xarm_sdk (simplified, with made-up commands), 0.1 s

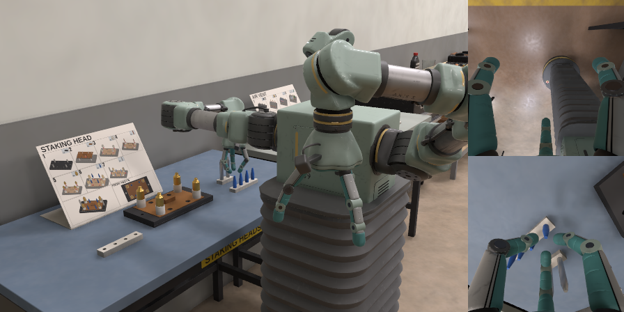R -229 -559 94, 0 1 -100, 30 -95 -1, 27, tips 0 -22 146, 18 11 146, -19 11 147. L 486 229 366, 0 0 -100, 51 -86 0, 142, tips 0 82 147, 71 -41 147, -71 -41 147. Base. Camera 1139 569 698, -74 -61 -30, -63 77 -2
right.set_servo_cartesian([-228.8, -559.2, 94.0, -179.7, -0.4, 17.7])
right.set_gripper_position(160)
right.move_thumb(0.0, -21.6, 146.5)
right.move_index(18.2, 10.9, 146.2)
right.move_middle(-18.6, 10.5, 146.5)
left.set_servo_cartesian([485.6, 229.0, 366.1, -179.9, 0.0, 30.9])
left.set_gripper_position(850)
left.move_thumb(0.0, 82.0, 146.6)
left.move_index(71.1, -41.1, 146.5)
left.move_middle(-71.1, -41.0, 146.5)
base.move(0.0, 0.0, 0.0)

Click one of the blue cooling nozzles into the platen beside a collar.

right.set_servo_cartesian([-228.9, -558.8, 89.8, -179.8, 0.0, 17.6])
right.set_gripper_position(162)
right.move_thumb(0.0, -21.7, 147.0)
right.move_index(18.5, 11.1, 146.3)
right.move_middle(-18.9, 10.6, 146.7)
left.set_servo_cartesian([486.2, 229.0, 365.9, -180.0, 0.0, 31.0])
base.move(0.2, 0.0, 0.0)
